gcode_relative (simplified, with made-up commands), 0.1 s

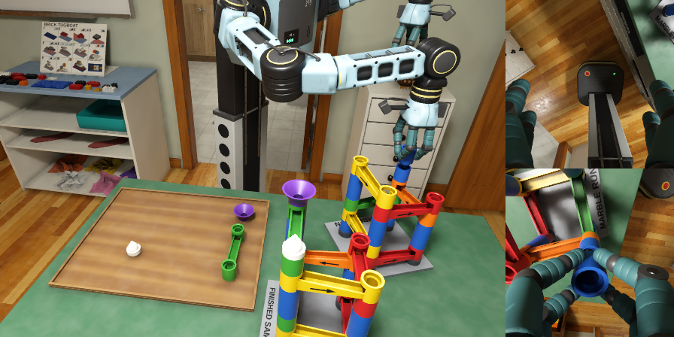R 555 -165 247, 0 0 -100, -63 77 0, 6, tips 19 -11 130, 19 11 131, -19 12 130, -19 -11 131. L 423 102 395, 0 0 -100, 0 -100 0, 112, tips 19 66 131, 19 -66 131, -19 -66 131, -19 66 131. Base. Camera 714 -937 661, -53 65 -55, 77 64 1

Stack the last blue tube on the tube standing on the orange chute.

T1 G91 G1 X0.2 Y-0.1 Z-3.1 A0.0 B0.0 C0.0 S0.0
